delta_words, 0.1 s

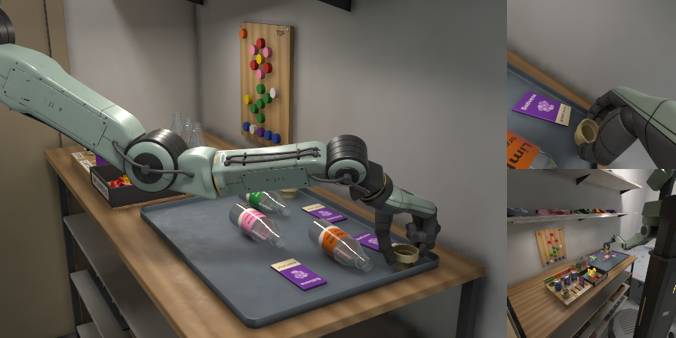R 295 482 971, 14 99 6, 91 -15 38, 45, tips 19 22 149, 31 86 150, 8 86 150, -13 48 73. Base. Camera 523, 0 31 95, 100 0 0

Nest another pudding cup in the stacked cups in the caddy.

R right 0 close 15t501511498i500496499m500494499r500501496 B500500500
